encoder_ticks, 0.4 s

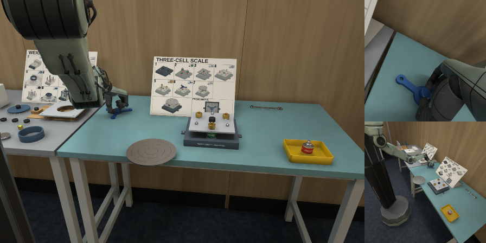R joints -73 44 46 -31 -64 54, 381 697 858, 4 2 -100, 89 45 4, 11, tips 22 35 128, 24 76 130, 8 53 83, -13 48 74. Torso joints 675. Base. Camera 19 -536 1405, 47 77 -44, 86 -52 0
1220,2545,2571,1698,1325,2658,11,22,35,128,24,76,130,8,53,83,-13,48,74,675,0,0,2048

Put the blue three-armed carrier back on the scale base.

1220,2540,2621,1709,1288,2632,0,23,42,126,25,67,127,8,53,78,-13,49,70,675,0,0,2048
